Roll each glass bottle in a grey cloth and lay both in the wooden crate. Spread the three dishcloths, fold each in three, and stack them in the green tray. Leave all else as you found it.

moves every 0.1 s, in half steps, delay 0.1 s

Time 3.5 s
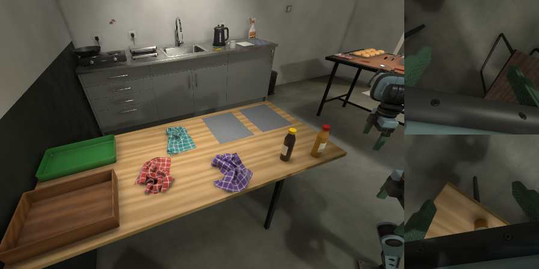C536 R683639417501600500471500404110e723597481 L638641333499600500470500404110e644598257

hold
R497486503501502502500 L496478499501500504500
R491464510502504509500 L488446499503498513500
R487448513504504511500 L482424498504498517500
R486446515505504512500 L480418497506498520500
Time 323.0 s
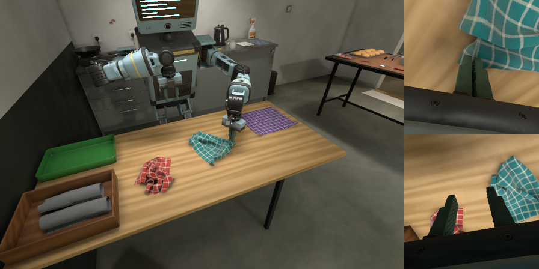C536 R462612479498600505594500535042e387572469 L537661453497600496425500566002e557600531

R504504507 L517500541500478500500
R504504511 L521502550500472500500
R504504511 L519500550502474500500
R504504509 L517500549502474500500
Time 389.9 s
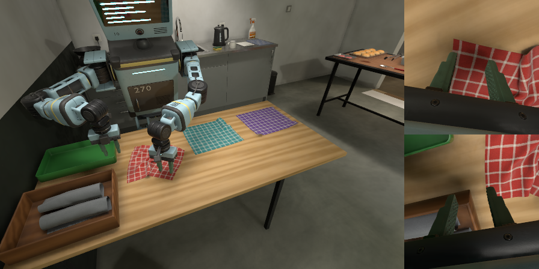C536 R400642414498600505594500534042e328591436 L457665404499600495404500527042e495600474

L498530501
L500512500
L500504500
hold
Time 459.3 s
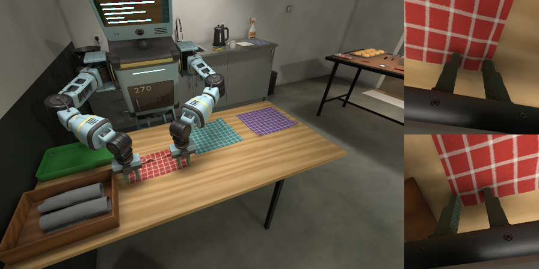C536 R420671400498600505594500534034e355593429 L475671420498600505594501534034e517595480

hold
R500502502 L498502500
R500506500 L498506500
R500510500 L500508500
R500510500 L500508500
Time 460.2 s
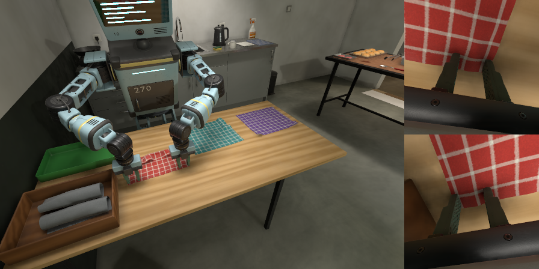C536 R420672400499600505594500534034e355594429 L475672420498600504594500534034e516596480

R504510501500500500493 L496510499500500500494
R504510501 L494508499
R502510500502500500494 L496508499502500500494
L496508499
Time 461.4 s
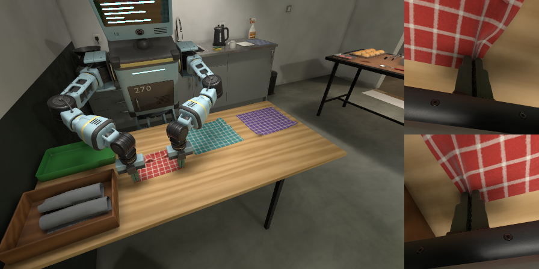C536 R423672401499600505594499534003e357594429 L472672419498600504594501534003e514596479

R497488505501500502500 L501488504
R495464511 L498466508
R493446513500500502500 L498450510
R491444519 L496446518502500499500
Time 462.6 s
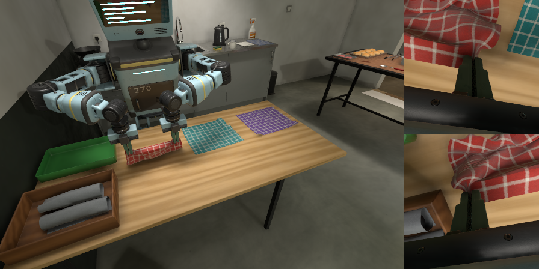C536 R418642416498600505594501534003e345579430 L467642433498600505594500535003e524580483

R486440540 L486442540
R486442540 L486444540
R487444538 L485444538
R487446538 L487446538
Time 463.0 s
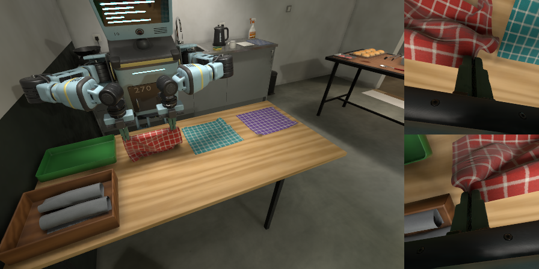C536 R415628425498600505594501534003e339571433 L464628443498600505594500535003e527572486

R487448538 L487448538e504466509
R487448538 L487448538e505464512
R487448538 L487448538
R487448538 L485448538
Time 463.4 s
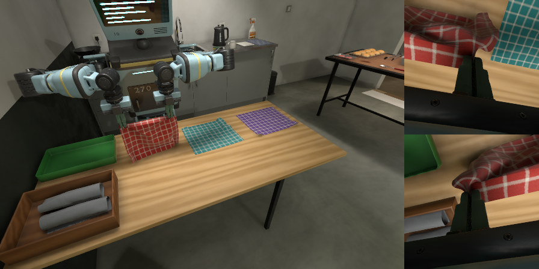C536 R412618433497600505594501534003e337567434 L461618450498600505594500535003e528566488

R487452538 L487452536
R489454536e491474510 L488454534
R490458533502500500500e491472510 L488458532e498472510
R489464530 L489464530
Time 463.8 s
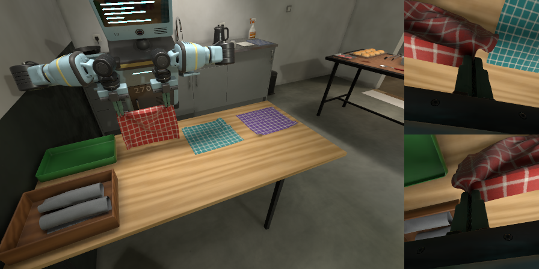C536 R409607441497600505594501534003e334562436 L458607458498600505594500535003e528560490

R489466528 L489466528
R492474525 L490474524
R496484516 L494484515
R499494506
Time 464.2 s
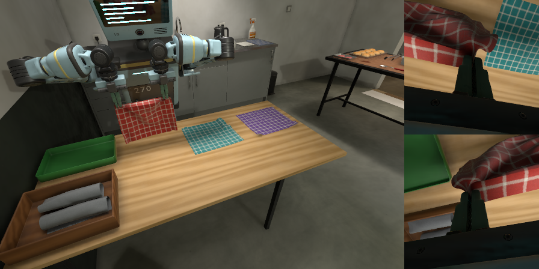C536 R407601446497600505594501534003e333558438 L456601463498600505594500535003e528555491

hold
hold
L500500500
L500500500500502500500
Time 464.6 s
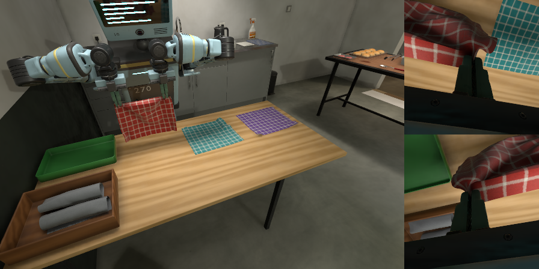C536 R407600446497600505594501534003e332557438 L456600464498600505594500535003e528555491

hold
hold
hold
hold
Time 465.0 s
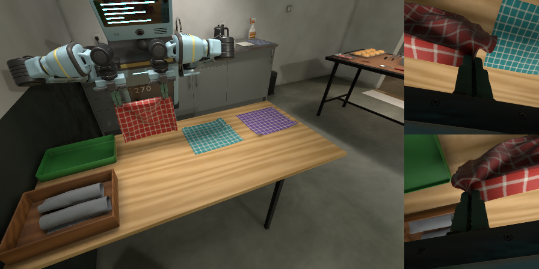C536 R407600446497600505594501534003e332557438 L456600464498600505594500534003e528555491

hold
hold
hold
hold
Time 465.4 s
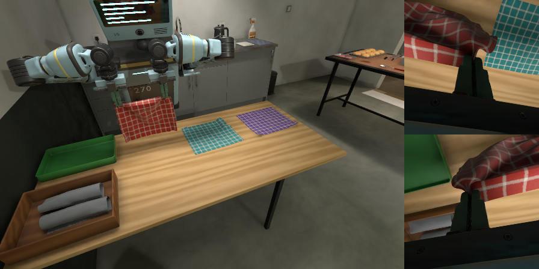C536 R407600446497600505594501534003e332557438 L456600464498600505594500534003e528555491

hold
hold
hold
hold
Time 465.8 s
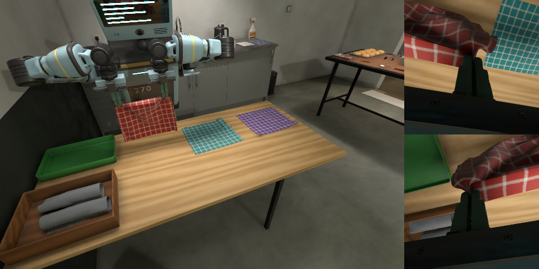C536 R407600446497600505594501534003e332557438 L456600464498600505594500534003e528555491

hold
hold
hold
hold
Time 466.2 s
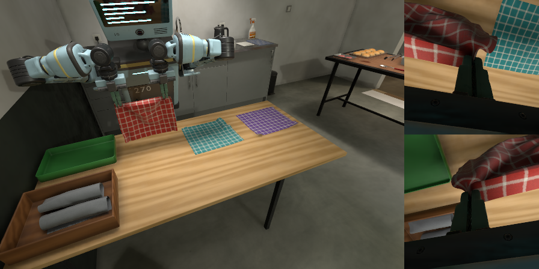C536 R407600446497600505594501534003e332557438 L456600464498600505594500534003e528555491

hold
R493508519 L493506519
R485516536 L487514536
R484522541 L486520540
R486524534 L488522532
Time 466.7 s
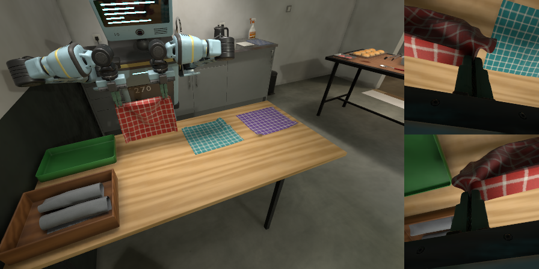C536 R406602450497600505594501534003e331558439 L455602467498600505594500534003e528555491

R491530520 L493530521
R496536509e496510499 L498536510
R500538498e499510498 L502538499
R505536489 L504536491
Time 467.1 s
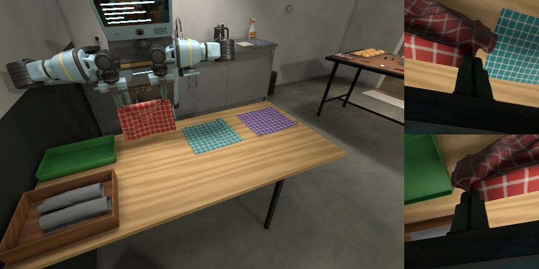C536 R404608455497600505594501534003e329560439 L453608472498600505594500534003e529558491

R507534479 L507534481
R509530471 L511528472e501512496
R512524466 L512524466
R513520462 L513520464
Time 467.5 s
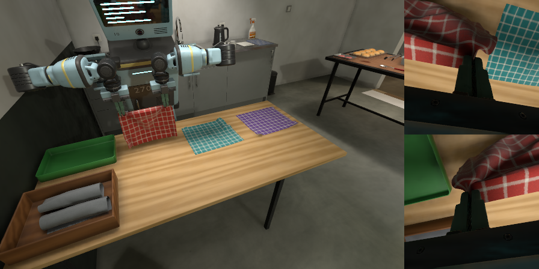C536 R405616450497600506594501534003e331565437 L455616468498600506594500534003e529562490

R513520462 L513520462
R513520462 L515520462
R514520460 L516520461
R514520460 L514518460
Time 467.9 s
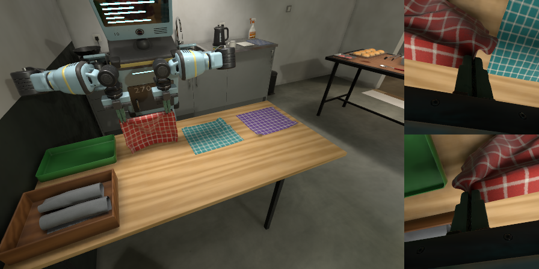C536 R408620443497600506594501534003e332567436 L457620460498600506594500534003e529565489

R515518456 L515518456
R515518454e516504494 L517520455
R515518452 L517518453
R517516453 L517518453e493506494
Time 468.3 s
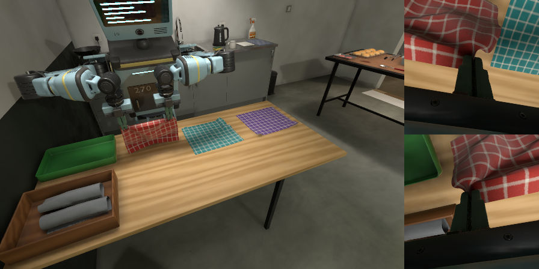C536 R411624434497600506594501534003e336569434 L461624451498600506594500534003e529569488

R517516453 L517518453
R516516450 L518518451
R516518450 L518518451
R516514450 L518514451
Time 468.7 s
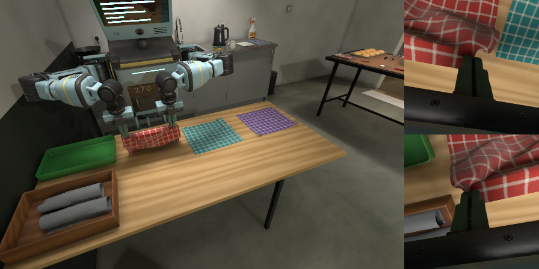C536 R415628424497600506594501534003e340571432 L465628441498600506594500534003e526571486

R517512453 L517512453
R517510453 L519510453
R517508453 L517508453
R515506452 L517508453
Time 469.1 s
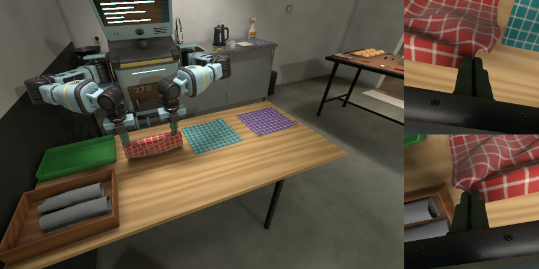C536 R419631413497600506594501534003e346573431 L468631430498600506594500534003e523574483

R515506452 L517508453
R515506456 L517506457
R508504473 L510504474
hold
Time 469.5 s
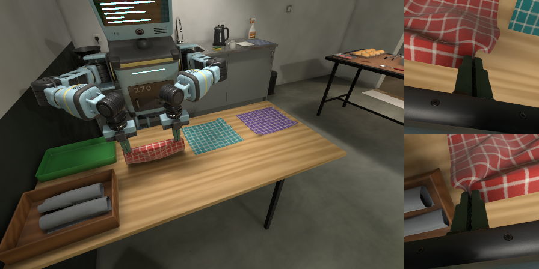C536 R423632403497600506594500534003e352575429 L472632420498600506594500534003e518576480

hold
hold
hold
hold
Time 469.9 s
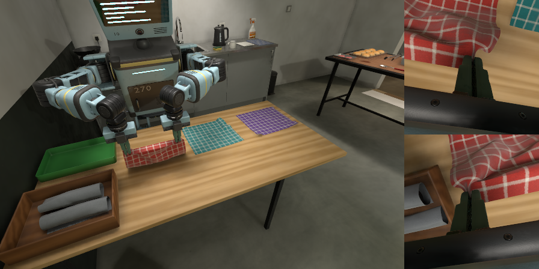C536 R423632402498600506594500534003e353575429 L472633419498600506594500534003e517576480

hold
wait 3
R495500511 L497500512
R491502522e485490503 L492500523
R489502528e481490504 L489500530
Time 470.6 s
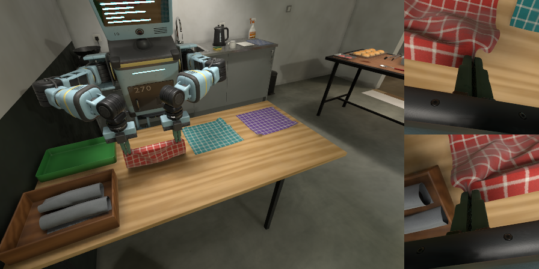C536 R423633403497600506594500534003e352575429 L472633420498600506594500534003e518576480

R489500530 L491502531
R489502530 L491502529
R491504529 L491502529
R489510530 L489508530
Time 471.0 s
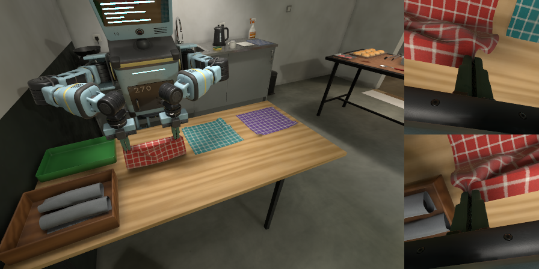C536 R420633409498600505594500534003e348574430 L470633426498600505594500534003e521575482

R488516532 L488516532e513500507
R488520534 L488522534e513502507
R489520530 L491520531
R493512519 L493512519
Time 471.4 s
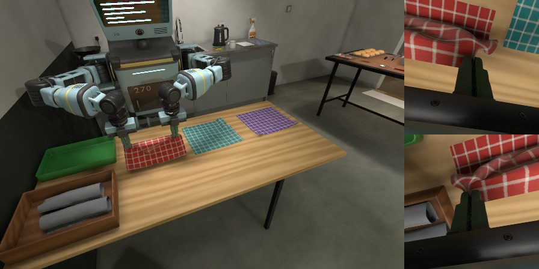C536 R418636416497600505594501534003e344575431 L467636433498600505594500534003e524576484

L498504508
hold
hold
hold
